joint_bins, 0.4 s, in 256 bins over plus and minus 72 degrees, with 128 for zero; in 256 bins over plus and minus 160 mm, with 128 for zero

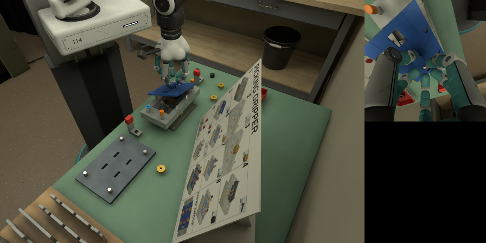R joints -30 15 139 0 26 -92, 361 171 127, 1 0 -100, -53 85 0, 29, tips 0 -33 148, 17 -6 144, 10 14 143, -10 14 143, -17 -6 143. Torso joints 775. Base. Camera 938 -185 636, -57 38 -73, 57 82 -2

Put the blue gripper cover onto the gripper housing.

97 134 130 126 120 195 37 128 126 129 131 127 130 130 130 130 126 130 130 125 127 130 128 128 128 128
